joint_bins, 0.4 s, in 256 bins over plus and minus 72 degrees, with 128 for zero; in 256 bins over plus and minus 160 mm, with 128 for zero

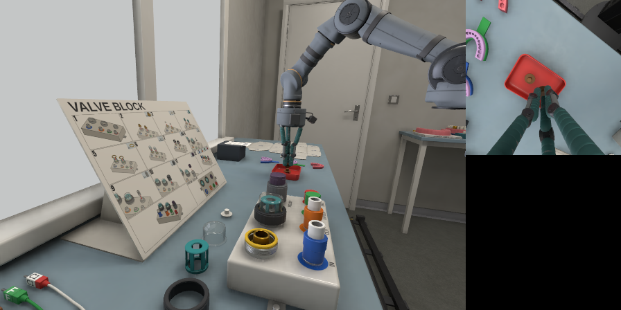R joints 46 -17 50 89 -12 49 -117, 530 -319 57, -1 1 -100, -96 28 2, 11. Torso joints 773. Camera 496 542 269, 27 -94 -22, -96 -28 3

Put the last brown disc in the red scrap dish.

128 128 136 127 130 120 130 14 128
